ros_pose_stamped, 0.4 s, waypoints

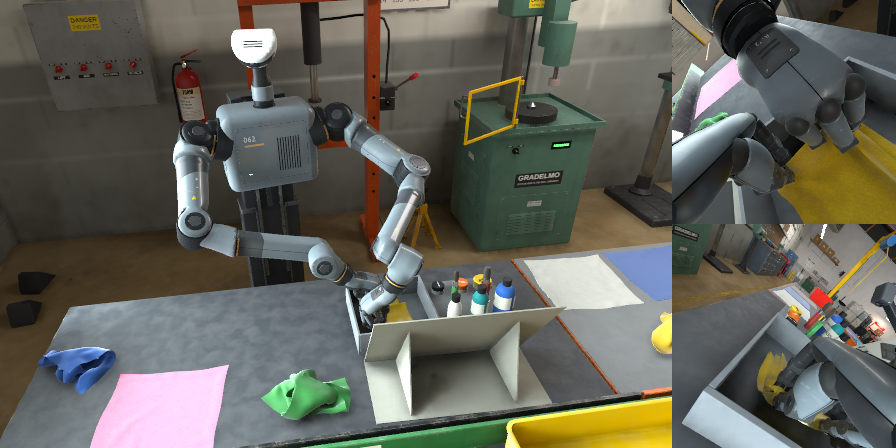R 477 181 867, 4 17 -99, 18 97 17, 0, tips 15 35 124, 24 51 124, 6 50 124, -14 42 56. L 566 165 867, 3 17 -99, 19 97 17, 0, tips 15 -37 124, 24 -50 125, 6 -50 125, -14 -43 56. Base. Camera 1516 -233 1782, -83 25 -50, 31 95 -4
right_pose: {position: {x: 0.4767, y: 0.1811, z: 0.8668}, orientation: {x: 0.094, y: 0.992, z: 0.085, w: 0.011}}
right_gripper: {position: 0.0000}
right_thumb: {thumb_x: 0.0153, thumb_y: 0.0346, thumb_z: 0.1236}
right_index: {index_x: 0.0239, index_y: 0.0513, index_z: 0.1243}
right_middle: {middle_x: 0.0056, middle_y: 0.0499, middle_z: 0.1244}
right_ring: {ring_x: -0.0135, ring_y: 0.0425, ring_z: 0.0563}
left_pose: {position: {x: 0.5656, y: 0.1653, z: 0.8670}, orientation: {x: 0.095, y: 0.992, z: 0.086, w: 0.009}}
left_gripper: {position: 0.0000}
left_thumb: {thumb_x: 0.0153, thumb_y: -0.0375, thumb_z: 0.1237}
left_index: {index_x: 0.0237, index_y: -0.0501, index_z: 0.1248}
left_middle: {middle_x: 0.0056, middle_y: -0.0504, middle_z: 0.1245}
left_ring: {ring_x: -0.0135, ring_y: -0.0426, ring_z: 0.0560}
base: {forward: 0.0000, left: 0.0000, turn_left: 0.000}

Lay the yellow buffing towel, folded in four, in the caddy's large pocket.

right_pose: {position: {x: 0.4761, y: 0.1783, z: 0.8716}, orientation: {x: 0.094, y: 0.992, z: 0.085, w: 0.011}}
right_gripper: {position: 0.0234}
right_thumb: {thumb_x: 0.0170, thumb_y: 0.0245, thumb_z: 0.1234}
right_index: {index_x: 0.0254, index_y: 0.0683, index_z: 0.1245}
right_middle: {middle_x: 0.0056, middle_y: 0.0690, middle_z: 0.1240}
right_ring: {ring_x: -0.0135, ring_y: 0.0413, ring_z: 0.0649}
left_pose: {position: {x: 0.5650, y: 0.1628, z: 0.8717}, orientation: {x: 0.095, y: 0.992, z: 0.086, w: 0.009}}
left_gripper: {position: 0.0231}
left_thumb: {thumb_x: 0.0165, thumb_y: -0.0246, thumb_z: 0.1235}
left_index: {index_x: 0.0254, index_y: -0.0685, index_z: 0.1251}
left_middle: {middle_x: 0.0056, middle_y: -0.0693, middle_z: 0.1244}
left_ring: {ring_x: -0.0135, ring_y: -0.0391, ring_z: 0.0645}
